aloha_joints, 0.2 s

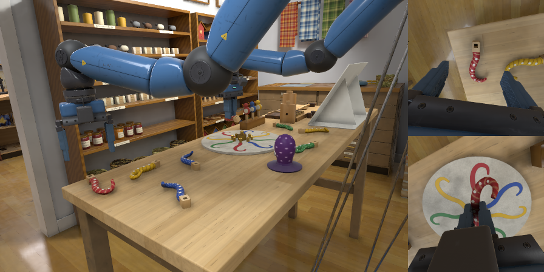R joints -20 36 64 0 -100 18, 610 -22 94, 0 1 -100, 3 -100 -1, 14. L joints 36 31 74 0 -105 138, 514 529 97, 0 0 -100, -10 -99 0, 94. Torso joints 743. Base. Camera -167 661 285, 79 -56 -25, -59 -81 -5
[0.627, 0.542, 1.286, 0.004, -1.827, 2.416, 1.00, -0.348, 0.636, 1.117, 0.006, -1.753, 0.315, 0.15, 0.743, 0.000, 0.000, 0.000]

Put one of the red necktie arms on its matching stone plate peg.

[0.627, 0.537, 1.276, 0.003, -1.813, 2.415, 1.00, -0.349, 0.635, 1.105, 0.006, -1.740, 0.315, 0.00, 0.743, 0.000, 0.000, 0.000]
